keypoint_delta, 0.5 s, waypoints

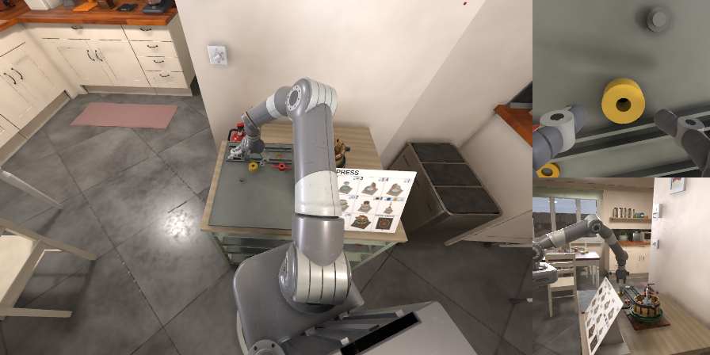R -66 837 702, -3 100 1, -94 -3 33, 67, tips 0 -46 176, 30 125 157, 0 44 178, -30 122 159. Base. Camera 908, 0 81 58, 100 0 0

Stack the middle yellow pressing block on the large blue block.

R496513499494500504506500498t500504499i500498502m500493499r500501499 B500500500
